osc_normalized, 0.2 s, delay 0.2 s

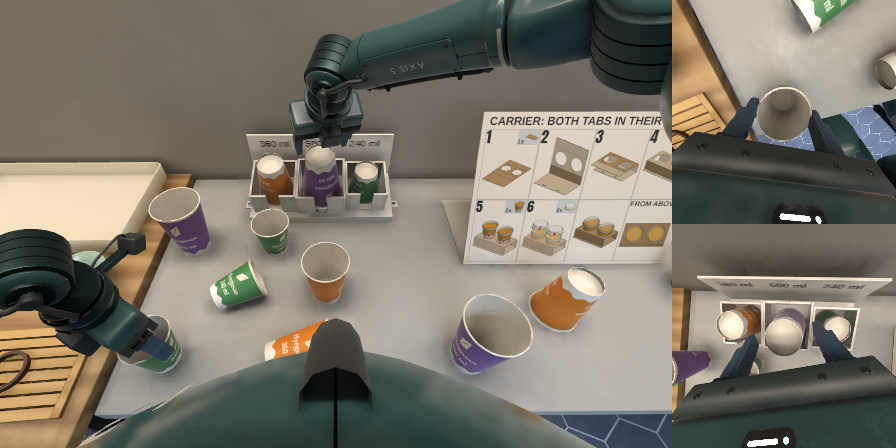R 618 28 206, 50 12 -86, 26 -96 2, 76. L 288 282 93, 7 -5 -100, -49 -87 0, 68. Base. Head 0 49. Camera 107 1 553, 66 0 -75, 0 -100 0

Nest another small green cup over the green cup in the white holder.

[-0.117, -0.107, 0.054, 0.224, 0.065, 0.006, -0.28, 0.061, -0.168, 0.107, -0.177, 0.090, 0.073, -0.23, 0.000, 0.000, 0.000, 0.000, 0.000]
